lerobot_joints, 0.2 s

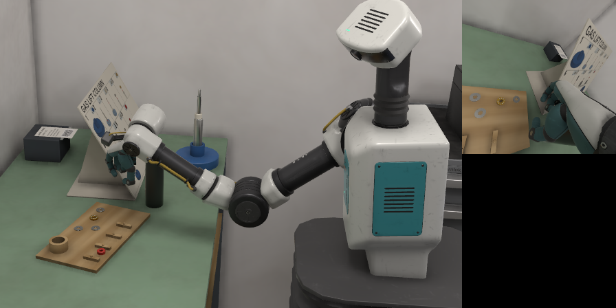R joints 48 6 80 -20 -94 37, 619 -346 897, 0 1 -100, 69 -73 -1, 22, tips 17 21 107, 16 73 107, 6 44 74, -10 40 66, -22 40 59. Torso joints 271. Base. Camera 282 1217 1692, 3 -91 -41, -100 -6 5
{"j1.pos": 47.7, "j2.pos": 5.9, "j3.pos": 80.3, "j4.pos": -20.2, "j5.pos": -94.2, "j6.pos": 37.2, "grip.pos": 23, "thumb_x.pos": 16.6, "thumb_y.pos": 21.2, "thumb_z.pos": 106.7, "index_x.pos": 16.5, "index_y.pos": 73.3, "index_z.pos": 107.4, "middle_x.pos": 6.1, "middle_y.pos": 43.7, "middle_z.pos": 74.0, "ring_x.pos": -9.7, "ring_y.pos": 40.3, "ring_z.pos": 65.9, "little_x.pos": -21.5, "little_y.pos": 39.6, "little_z.pos": 59.1, "t1.pos": 271.4, "forward.pos": 0.0, "left.pos": 0.0, "turn_left.pos": 0.0}

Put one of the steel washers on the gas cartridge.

{"j1.pos": 51.5, "j2.pos": 3.2, "j3.pos": 65.7, "j4.pos": -26.7, "j5.pos": -87.9, "j6.pos": 49.0, "grip.pos": 22, "thumb_x.pos": 16.5, "thumb_y.pos": 21.1, "thumb_z.pos": 106.4, "index_x.pos": 16.9, "index_y.pos": 69.6, "index_z.pos": 107.3, "middle_x.pos": 6.1, "middle_y.pos": 43.7, "middle_z.pos": 73.9, "ring_x.pos": -9.7, "ring_y.pos": 40.1, "ring_z.pos": 65.8, "little_x.pos": -21.3, "little_y.pos": 39.5, "little_z.pos": 58.5, "t1.pos": 271.4, "forward.pos": 0.0, "left.pos": 0.0, "turn_left.pos": 0.0}
